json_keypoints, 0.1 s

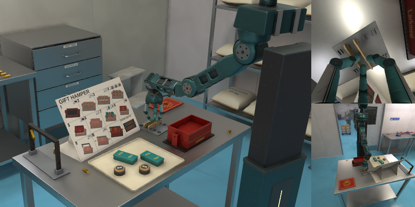R 627 68 54, -6 -2 -100, -78 63 3, 20, tips 0 -18 153, 16 9 152, -16 9 152. Base. Camera -916 1077 936, 77 -50 -40, -53 -84 4
{"arm": {"points": [633.9, 70.7, 173.9, 642.2, 55.8, 53.5, 611.3, 80.9, 54.8], "thumb": [0.0, -18.2, 152.7], "index": [15.7, 9.1, 152.3], "middle": [-15.9, 9.2, 152.2]}, "base": [0.0, 0.0, 0.000]}

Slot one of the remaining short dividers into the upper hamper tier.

{"arm": {"points": [633.5, 70.3, 172.2, 641.9, 55.2, 51.8, 610.8, 80.7, 53.1], "thumb": [0.0, -18.3, 152.0], "index": [16.3, 8.7, 152.5], "middle": [-15.4, 8.8, 152.3]}}
